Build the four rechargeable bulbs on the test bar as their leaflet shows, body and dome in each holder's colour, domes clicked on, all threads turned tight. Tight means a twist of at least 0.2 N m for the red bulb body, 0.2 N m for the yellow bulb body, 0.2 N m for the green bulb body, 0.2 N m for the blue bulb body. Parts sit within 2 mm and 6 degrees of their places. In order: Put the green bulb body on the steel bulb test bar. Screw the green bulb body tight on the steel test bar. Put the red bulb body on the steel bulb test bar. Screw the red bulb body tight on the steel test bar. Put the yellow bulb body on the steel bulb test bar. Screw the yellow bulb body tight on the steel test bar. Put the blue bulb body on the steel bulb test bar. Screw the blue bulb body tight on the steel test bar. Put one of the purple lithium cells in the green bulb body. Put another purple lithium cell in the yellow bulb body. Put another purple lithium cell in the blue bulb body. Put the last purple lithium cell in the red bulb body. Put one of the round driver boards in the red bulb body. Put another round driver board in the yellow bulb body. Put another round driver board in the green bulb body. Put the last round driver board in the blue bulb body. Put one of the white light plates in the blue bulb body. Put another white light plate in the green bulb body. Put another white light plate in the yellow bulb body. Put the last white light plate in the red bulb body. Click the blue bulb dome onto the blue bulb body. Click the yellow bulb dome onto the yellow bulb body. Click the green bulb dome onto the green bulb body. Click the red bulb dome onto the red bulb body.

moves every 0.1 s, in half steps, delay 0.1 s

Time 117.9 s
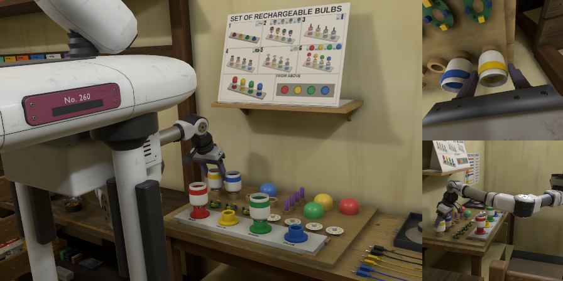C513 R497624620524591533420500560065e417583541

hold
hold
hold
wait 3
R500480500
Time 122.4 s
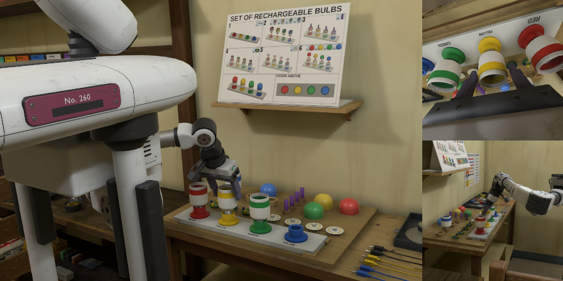C513 R504616550524591532420500560068e401576532

hold
R500502500491498507500
R498502499481498514500
R499502497478500517500
R499500497477500519500
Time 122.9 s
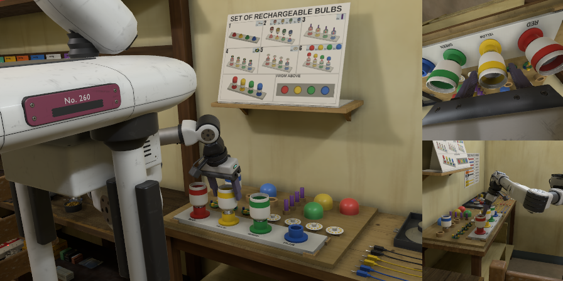C513 R504617550517596522420500560068e406573535

R499500497477500519500
R499500497477500519500
R499500497478500517500
R499500497481500514500
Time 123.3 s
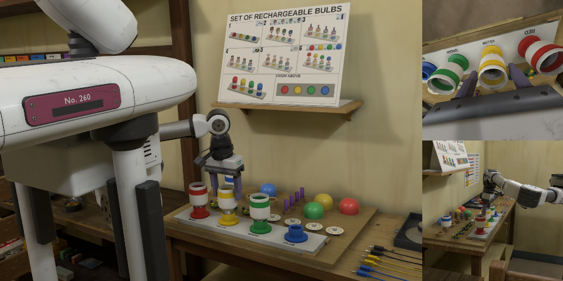C513 R504617550504600505420500560068e413570538

R500500500488500508500
hold
hold
hold
